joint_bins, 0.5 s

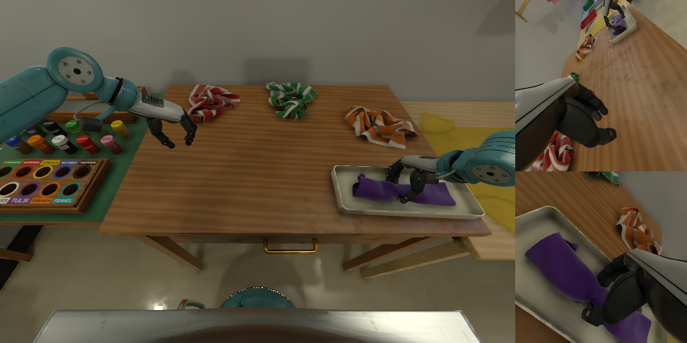R joints 30 84 -35 124 57 -62 47, 420 -379 845, -19 1 -98, 98 -5 -19, 54, tips 15 13 124, 21 84 125, 4 80 125. L joints 78 55 -64 102 97 -67 -29, 510 204 934, 0 0 -100, -35 94 0, 26, tips 15 -26 125, 21 -68 125, 4 -67 125. Torso joints 249. Base. Head 0 55. Camera 164 0 1292, 57 0 -82, 0 -100 0

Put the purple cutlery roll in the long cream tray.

126 132 128 131 125 134 132 139 128 128 128 128 126 128 128 128 128 128 128 128 128 128 128 128 69 128 128 128 128 128 128 128 128 128 128 128 128 128 128 128
